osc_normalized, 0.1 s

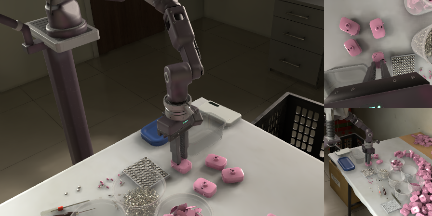R 597 38 37, 0 0 -100, 9 -100 0, 17. Camera 1175 -455 710, -66 51 -56, 64 77 -6

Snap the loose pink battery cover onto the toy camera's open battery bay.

[0.000, 0.000, 0.000, 0.000, 0.000, 0.000, 0.51]
